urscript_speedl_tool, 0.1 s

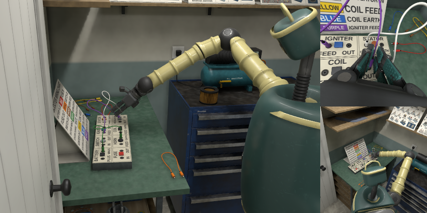R -212 711 1623, -69 71 13, 20 1 98, 11. Base. Camera 813, 1 38 92, 100 -4 0

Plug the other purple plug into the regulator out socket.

speedl(in_tool([-0.004, 0.005, 0.008, 0.00, 0.00, 0.00]), a=5)
rq_move(239)
set_base([0.000, 0.000, 0.00])
